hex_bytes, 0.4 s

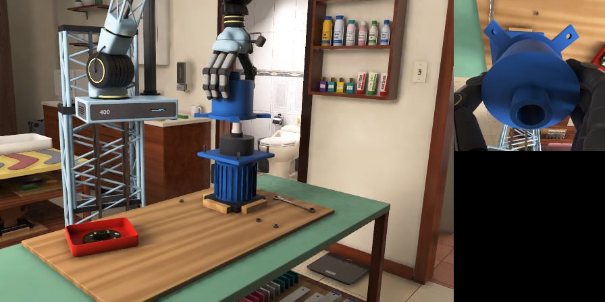R 20 76 1200, 1 100 0, -68 0 -74, 113, tips 0 -68 176, 30 61 178, 0 69 178, -30 62 178. Base. Camera 1240, 0 21 98, 100 -2 0

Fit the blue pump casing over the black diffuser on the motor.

7366437BF8008008005AC800800800800800800800800800800800800800800800
